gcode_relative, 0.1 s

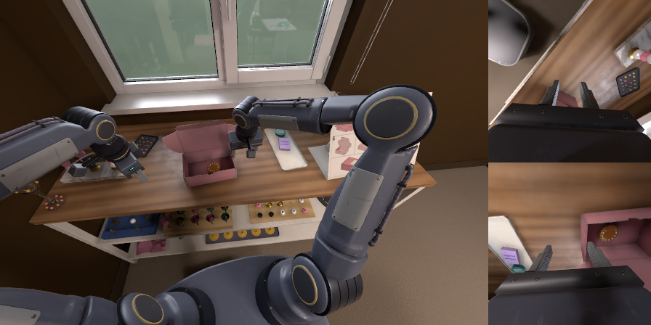R 504 -130 116, 24 0 -97, 0 100 0, 70. L 457 223 162, 18 0 -98, 84 52 15, 41. Base. Head -14 50. Camera 47 -18 623, 62 -15 -77, -24 -97 0

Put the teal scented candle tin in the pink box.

T1 G91 G1 X0.4 Y-21.2 Z-0.3 A0.0 B0.6 C0.1 S69.8
